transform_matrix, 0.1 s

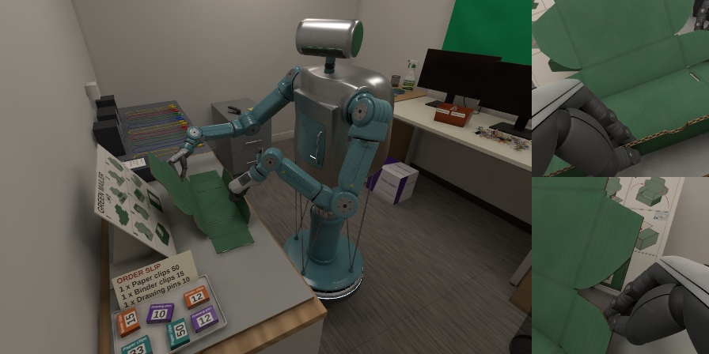R 659 -153 860, 3 66 -75, 96 20 21, 0, tips 14 44 123, 22 51 126, 4 51 126. L 484 65 863, 2 -40 -92, -99 -12 3, 0, tips 15 -31 123, 21 -42 123, 4 -48 124. Base. Camera 719 896 1493, -33 -78 -54, -92 40 -1
right matrix: -0.285 0.958 0.029 0.659 0.727 0.196 0.658 -0.153 0.625 0.209 -0.753 0.860; gripper: 0.000; thumb: 0.014 0.044 0.123; index: 0.022 0.051 0.126; middle: 0.004 0.051 0.126
left matrix: 0.120 -0.993 0.017 0.484 -0.910 -0.117 -0.397 0.065 0.396 0.032 -0.918 0.863; gripper: 0.000; thumb: 0.015 -0.031 0.123; index: 0.021 -0.042 0.123; middle: 0.004 -0.048 0.124
base: 0.000 0.000 0.000

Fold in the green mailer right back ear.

right matrix: -0.231 0.970 0.081 0.629 0.778 0.135 0.613 -0.144 0.584 0.205 -0.786 0.864; index: 0.022 0.049 0.125; middle: 0.004 0.050 0.125
left matrix: 0.127 -0.992 0.007 0.483 -0.912 -0.120 -0.392 0.066 0.389 0.044 -0.920 0.854; thumb: 0.018 -0.056 0.114; index: 0.018 -0.029 0.116; middle: 0.005 -0.041 0.120
